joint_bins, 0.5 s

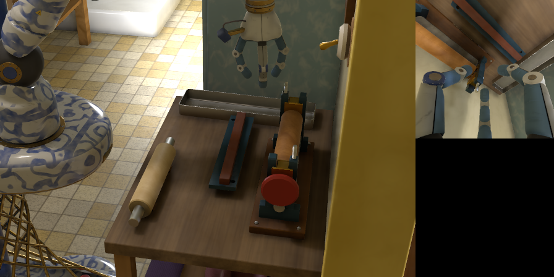R joints -12 27 4 81 -4 68 -86, 566 126 213, 7 -1 -100, -22 98 -3, 50, tips 0 -33 146, 29 17 146, -29 16 147. Torso joints 472. Base. Camera 726 -1081 840, -19 82 -55, 97 22 0

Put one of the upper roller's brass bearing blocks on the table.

132 154 141 98 119 126 74 89 128 128 128 128 128 128 128 128 128 128 128 128 128
